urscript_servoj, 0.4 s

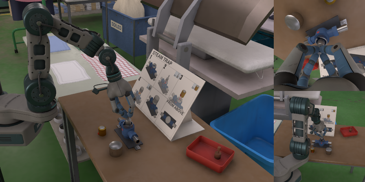R joints 16 -37 -1 132 17 33 -34, 558 -9 128, 31 -14 -94, 70 70 12, 8, tips 0 -12 157, 14 0 157, 0 15 157, -15 0 157. Torso joints 560. Base. Camera 565 -1011 799, 3 87 -49, 100 -2 2
servoj([0.2776, -0.6384, -0.0160, 2.3112, 0.2959, 0.5797, -0.5973])
rq_move(242)
set_thumb([0.000, -0.012, 0.157])
set_index([0.014, 0.000, 0.157])
set_middle([0.000, 0.015, 0.157])
set_ring([-0.015, 0.000, 0.157])
set_torso([0.560])
set_base([0.000, 0.000, 0.0000])

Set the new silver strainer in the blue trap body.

servoj([0.2784, -0.6347, 0.0183, 2.3291, 0.2844, 0.5287, -0.5824])
rq_move(255)
set_thumb([0.000, -0.008, 0.155])
set_index([0.008, 0.001, 0.154])
set_middle([-0.001, 0.007, 0.153])
set_ring([-0.007, 0.001, 0.153])
